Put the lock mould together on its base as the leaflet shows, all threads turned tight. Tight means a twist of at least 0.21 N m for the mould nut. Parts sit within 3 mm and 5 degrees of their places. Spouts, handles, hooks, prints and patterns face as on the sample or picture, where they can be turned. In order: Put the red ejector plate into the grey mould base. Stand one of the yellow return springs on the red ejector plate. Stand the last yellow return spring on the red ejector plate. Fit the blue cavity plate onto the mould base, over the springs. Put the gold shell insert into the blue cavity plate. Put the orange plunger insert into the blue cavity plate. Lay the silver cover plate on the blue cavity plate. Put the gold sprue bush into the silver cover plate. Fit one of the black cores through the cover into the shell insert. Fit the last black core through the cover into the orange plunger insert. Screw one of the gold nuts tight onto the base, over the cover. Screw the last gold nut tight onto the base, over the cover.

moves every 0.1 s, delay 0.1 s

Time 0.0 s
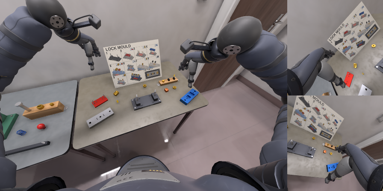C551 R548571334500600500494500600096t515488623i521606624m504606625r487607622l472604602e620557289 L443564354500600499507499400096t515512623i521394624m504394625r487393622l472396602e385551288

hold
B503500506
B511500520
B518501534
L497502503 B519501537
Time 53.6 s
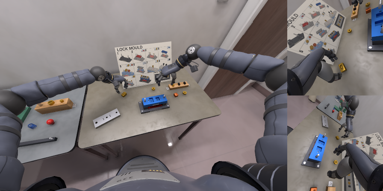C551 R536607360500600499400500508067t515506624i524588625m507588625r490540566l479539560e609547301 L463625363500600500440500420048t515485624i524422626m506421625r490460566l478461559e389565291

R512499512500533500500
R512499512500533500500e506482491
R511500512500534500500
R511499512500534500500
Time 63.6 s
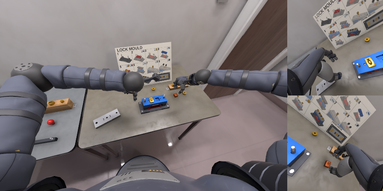C551 R561625362500600500473500596038t515520624i524574625m506574625r490540566l479539560e622546287 L482606334500600501541500409047t515484624i524423626m507422626r490460566l478461560e414552308

R500500499500500500500 L451502490499492501500e462500479
L454502491499493501500
L462503493500494501500
L474502495
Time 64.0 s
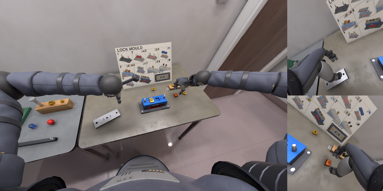C551 R561626361500600500473500596038t515520624i524574625m506574625r490540566l479539560e622546287 L461607330500600500552500415047t515484624i524423626m507422626r490460566l478461560e396552298

L486501497499499500500
hold
L500500500
hold
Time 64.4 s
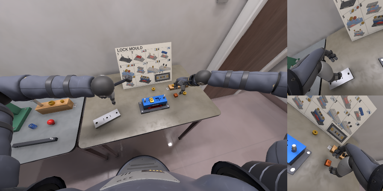C551 R561626361500600500473500596038t515520624i524574625m506574625r490540566l479539560e622546287 L456608329500600499553499415047t515484624i524423626m507422626r490460566l478461560e390553294

hold
R500506501500499500500
R500513502500497500500
R500520502500496500500
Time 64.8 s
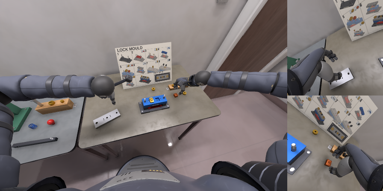C551 R561627362500600500472500596038t515520624i524574625m506574625r490540566l479539560e622547287 L456608329500600499553499415047t515484624i524423626m507422626r490460566l478461560e390553294

R500524502500496500500
R499521501
R500514501
R500507500
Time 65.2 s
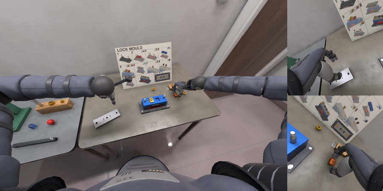C551 R561637362500600500468500595038t515520624i524574625m506574625r490540566l479539560e620551289 L456608329500600499553499415047t515484624i524423626m507422626r490460566l478461560e390553294

hold
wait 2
Rt500505500i500496500m500495500
hold
Rt500505500i500496500m500495500
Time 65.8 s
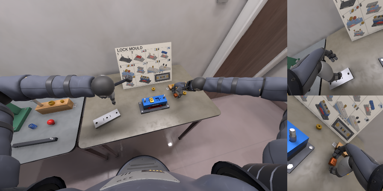C551 R561638363500600500468500595037t515521624i524573625m506573625r490540566l479539560e620552290 L456608329500600499553499415047t515484624i524423626m507422626r490460566l478461560e390553294

Rt500504500i500496500m500495500
Rt500503500i500496500m500495500
Rt500503500i500496500m500495500
Rt500499500i500496500m500499500
